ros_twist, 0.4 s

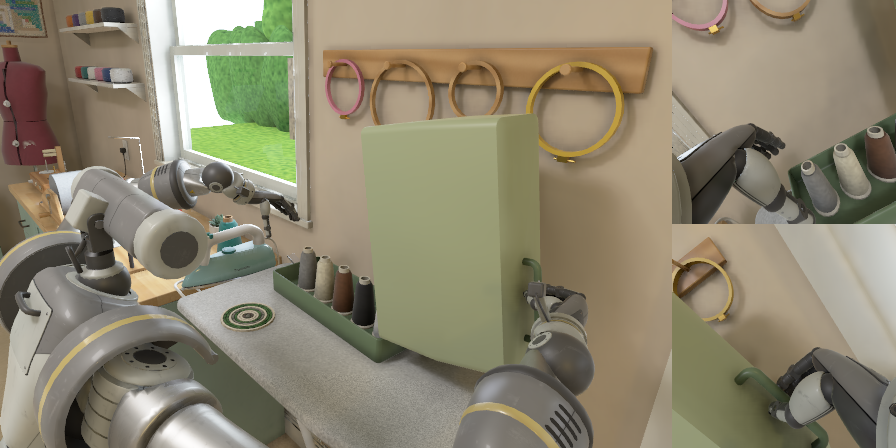R 747 -406 1132, 48 86 -18, 88 -47 9, 8, tips 12 26 104, 18 46 106, 4 47 105, -11 48 103, -25 45 92. L 718 241 1074, 25 -28 -93, -97 -2 -25, 77, tips 13 5 105, 18 -85 106, 3 -84 105, -11 -85 103, -23 -84 88. Camera 81 -680 1478, 63 70 -34, 75 -66 1

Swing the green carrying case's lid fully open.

right_twist: {linear: {x: -0.044, y: -0.089, z: 0.020}, angular: {x: -0.18, y: 0.01, z: 0.00}}
right_gripper: {position: 0.033}
right_thumb: {thumb_x: 0.000, thumb_y: -0.028, thumb_z: 0.000}
right_index: {index_x: -0.001, index_y: 0.046, index_z: -0.004}
right_middle: {middle_x: 0.000, middle_y: 0.036, middle_z: 0.000}
right_ring: {ring_x: 0.003, ring_y: 0.026, ring_z: -0.003}
right_little: {little_x: 0.002, little_y: 0.046, little_z: 0.000}
left_twist: {linear: {x: 0.045, y: -0.231, z: -0.033}, angular: {x: 0.08, y: 0.11, z: -0.03}}
left_gripper: {position: 0.078}
left_thumb: {thumb_x: 0.000, thumb_y: 0.000, thumb_z: 0.000}
left_index: {index_x: 0.000, index_y: 0.000, index_z: 0.000}
left_middle: {middle_x: 0.000, middle_y: 0.000, middle_z: 0.000}
left_ring: {ring_x: 0.000, ring_y: 0.000, ring_z: 0.000}
left_little: {little_x: 0.000, little_y: 0.000, little_z: 0.000}
